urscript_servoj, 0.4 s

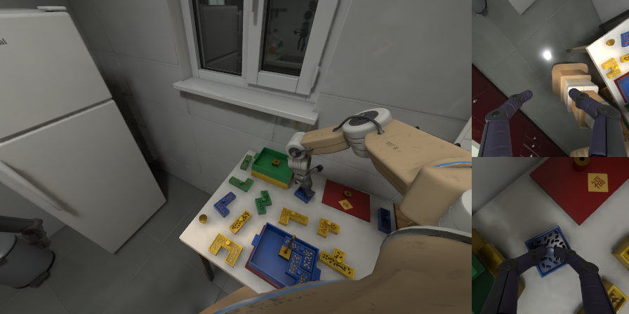R joints 78 43 -122 70 -64 -14 -47, 360 -528 838, -7 -40 -91, -98 19 0, 9, tips 0 -13 145, 0 12 146. L joints 130 38 -107 116 -84 31 -105, 340 264 1166, 0 0 -100, 0 -100 0, 59, tips 0 38 146, 0 -38 146. Torso joints 603. Base. Head -26 43. Camera 92 -37 1478, 66 -32 -68, -44 -90 0
servoj([1.3573, 0.7524, -2.1353, 1.2169, -1.1232, -0.2388, -0.8124]) # right
rq_move(238) # right
set_thumb([0.000, -0.013, 0.145]) # right
set_index([0.000, 0.012, 0.146]) # right
servoj([2.2641, 0.6575, -1.8698, 2.0280, -1.4636, 0.5389, -1.8245]) # left
rq_move(135) # left
set_thumb([0.000, 0.038, 0.146]) # left
set_index([0.000, -0.038, 0.146]) # left
set_torso([0.603])
set_base([0.000, 0.000, 0.0000])
set_head([-0.4502, 0.7502])

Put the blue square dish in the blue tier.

servoj([1.4056, 0.7849, -2.1226, 1.2953, -1.1782, -0.2548, -0.7828]) # right
rq_move(255) # right
set_thumb([0.000, 0.002, 0.139]) # right
set_index([0.000, -0.008, 0.136]) # right
servoj([2.2643, 0.6580, -1.8696, 2.0290, -1.4635, 0.5389, -1.8239]) # left
rq_move(134) # left
set_thumb([0.000, 0.039, 0.146]) # left
set_index([0.000, -0.038, 0.147]) # left
set_base([0.000, 0.000, 0.0003])
